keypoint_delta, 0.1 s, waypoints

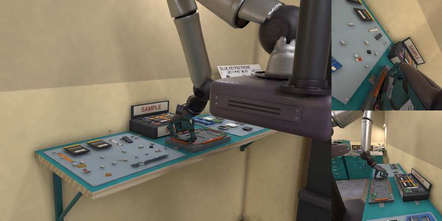R 70 335 1045, 17 97 17, -72 0 69, 31, tips 15 15 108, 16 78 108, 7 45 64, -10 42 57, -22 41 52. Base. Camera 355, 1 21 98, 100 -3 0

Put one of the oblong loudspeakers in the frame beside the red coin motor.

R501488499501501499495499505t500499501i499500500m500500502r500500501l501499501 B500500500
